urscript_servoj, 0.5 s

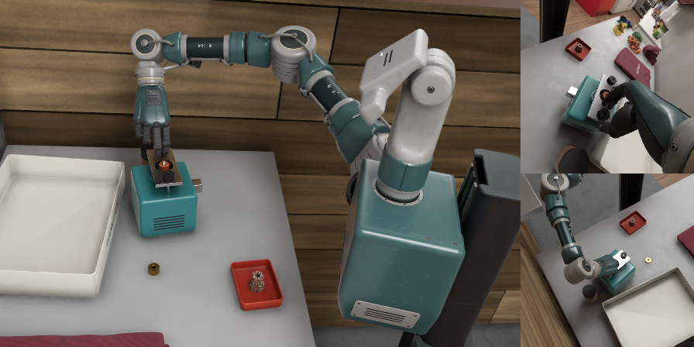R joints 111 50 -122 63 -35 94 74, 544 -302 170, -1 1 -100, -39 92 1, 30, tips 15 24 125, 24 69 125, 7 69 125, -10 40 66, -22 39 59. Torso joints 624. Base. Camera 183 781 953, 9 -80 -59, -98 -19 11
servoj([1.9434, 0.8726, -2.1267, 1.0973, -0.6137, 1.6368, 1.2873])
rq_move(174)
set_thumb([0.015, 0.024, 0.125])
set_index([0.024, 0.069, 0.125])
set_middle([0.007, 0.069, 0.125])
set_ring([-0.010, 0.040, 0.066])
set_little([-0.022, 0.039, 0.059])
set_torso([0.624])
set_base([0.000, 0.000, 0.0000])

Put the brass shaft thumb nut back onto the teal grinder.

servoj([1.9690, 0.8367, -2.1047, 1.0586, -0.6142, 1.7298, 1.2543])
rq_move(163)
set_thumb([0.015, 0.022, 0.125])
set_index([0.024, 0.072, 0.125])
set_middle([0.007, 0.071, 0.125])
set_little([-0.022, 0.039, 0.060])
